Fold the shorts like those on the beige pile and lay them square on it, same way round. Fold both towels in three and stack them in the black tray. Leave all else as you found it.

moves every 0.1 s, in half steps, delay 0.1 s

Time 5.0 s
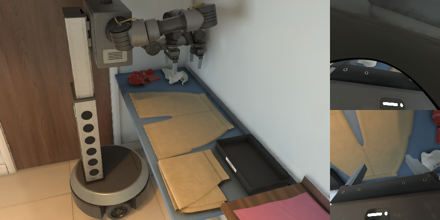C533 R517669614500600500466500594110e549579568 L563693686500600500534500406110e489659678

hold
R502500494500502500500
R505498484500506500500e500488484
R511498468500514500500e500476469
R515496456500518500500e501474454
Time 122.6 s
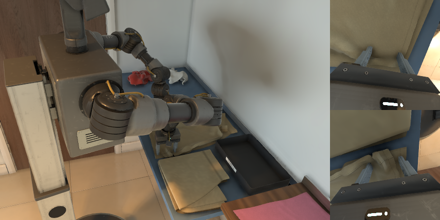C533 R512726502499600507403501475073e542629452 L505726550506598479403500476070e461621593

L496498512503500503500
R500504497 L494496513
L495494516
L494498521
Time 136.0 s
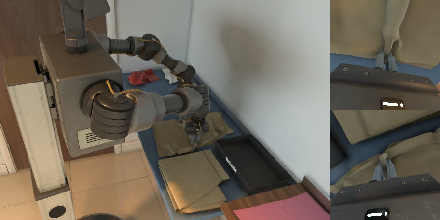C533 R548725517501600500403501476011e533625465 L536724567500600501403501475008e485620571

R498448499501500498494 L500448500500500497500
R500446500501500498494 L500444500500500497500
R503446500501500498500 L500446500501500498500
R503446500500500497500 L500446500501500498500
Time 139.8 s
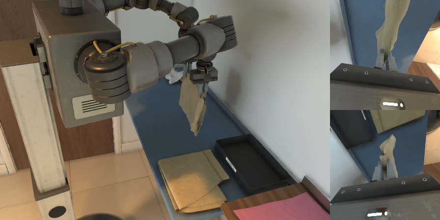C533 R549653517507600503403508476010e543562458 L536653567508600503403509477008e477561582

Le499490502
hold
hold
hold
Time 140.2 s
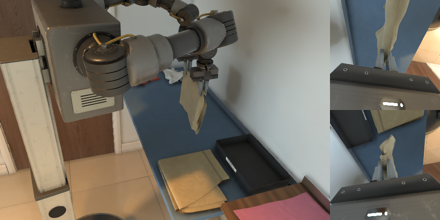C533 R549652517507600503403508476010e542560458 L536651567508600503403508476008e477559582

R500496497
hold
hold
B500500497
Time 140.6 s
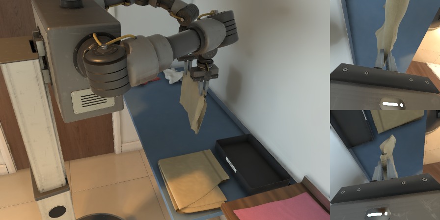C533 R549651517507600503403508476010e543560458 L536651567508600503403508477008e477558582

B500500485
B500500468
L504498495 B500500452
R505498491 B500500442
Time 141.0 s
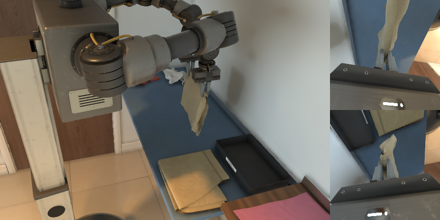C533 R552651512507600502402508480010e543560453 L541651562508600502402509481008e483558580

L505498491 B500500439
B500500444
B500500456
R493498505 B500500473
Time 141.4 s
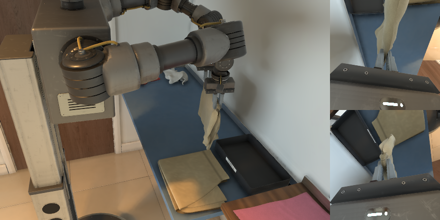C533 R561651487507600502400507497010e542560432 L560651539508600502400508498008e505559567

L494498508
R497498507 L495498509
hold
hold
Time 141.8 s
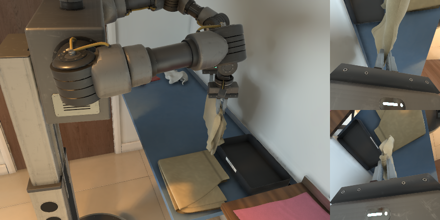C533 R562651482508600501400508502010e540560426 L563651533509600501400509503008e510559564

hold
hold
hold
hold
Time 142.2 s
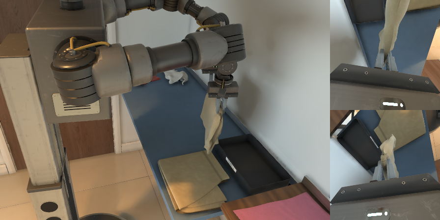C533 R562651481508600501400508502010e540560426 L563651533509600501400509503008e510559564

hold
hold
hold
hold
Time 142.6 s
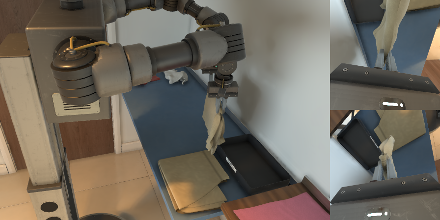C533 R562651482508600501400508502010e540560426 L563651534509600501400509503008e510559564

hold
hold
hold
hold
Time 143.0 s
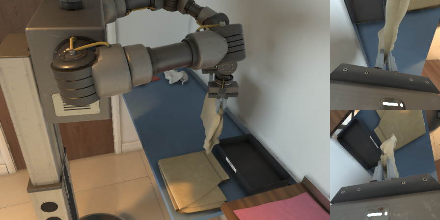C533 R562651482508600501400508502010e540560426 L563651533509600501400509503008e510559564

hold
hold
R505500494500498500500 L501500493501498498500
R511500486500496497500 L504500485500496497500
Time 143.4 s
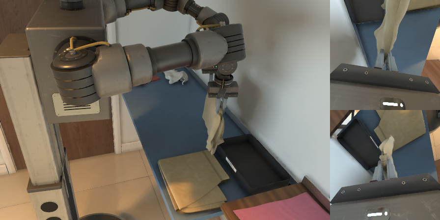C533 R562651482508600501400508502010e540560426 L563651533509600501400509503008e510559564

R519500477501494496500 L507500475501494496500
R527500470501492496500 L512500469501492496500
R536502462501490493500 L516500459502490494500
R540502458501486493500 L518502453501488493500
